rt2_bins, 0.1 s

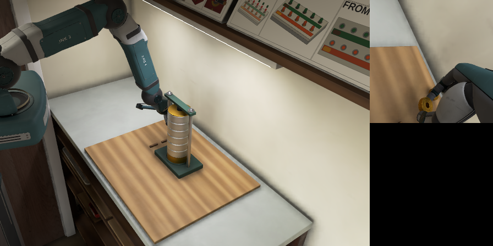R 608 221 49, 13 -17 -98, 79 61 0, 11, tips 15 28 124, 15 66 125, 7 44 68. Base. Camera 242 -935 928, 27 77 -57, 95 -31 3

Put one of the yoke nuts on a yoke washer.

0 124 128 147 128 127 129 255 128 128 128 128 127 128 128 128 128 128 128 128
